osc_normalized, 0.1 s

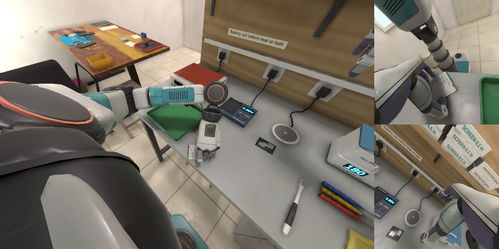R 557 -18 327, 0 0 -100, 100 0 0, 93, tips 15 -10 122, 21 103 119, 4 105 123, -13 105 119, -28 101 98. L 301 175 11, -9 10 -99, 76 66 0, 33, tips 15 -12 110, 15 -84 111, 7 -36 87, -8 -31 78, -19 -32 71. Camera 115 53 444, 45 44 -78, 70 -72 0

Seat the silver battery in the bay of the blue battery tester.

[0.001, -0.007, 0.000, 0.000, 0.000, -0.002, -1.00, 0.000, 0.000, 0.000, 0.000, 0.000, 0.000, 0.000, 0.000, 0.000, 0.000, 0.000, 0.000, 0.000, 0.000, 0.000, 0.003, -0.001, -0.015, 0.000, 0.000, -0.002, 0.29, 0.000, 0.000, 0.000, 0.000, 0.000, 0.000, 0.000, 0.000, 0.000, 0.000, 0.000, 0.000, 0.000, 0.000, 0.000]
